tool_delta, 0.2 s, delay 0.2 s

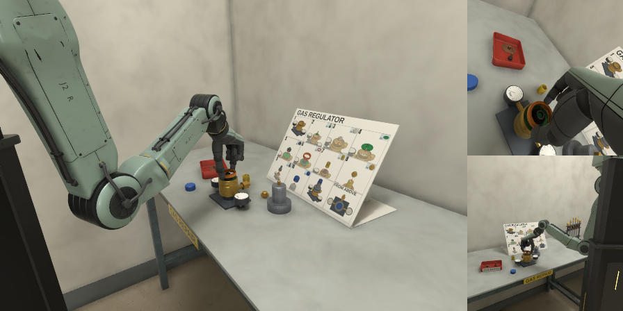R -39 325 847, 1 100 2, 46 -2 89, 34, tips 20 19 149, 20 92 150, 8 53 77, -13 51 69. Base. Camera 1235, -2 31 95, 100 6 0

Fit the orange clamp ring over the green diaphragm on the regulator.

R500500511500500500485t501507499i500494500m500500500r500500500 B500500500
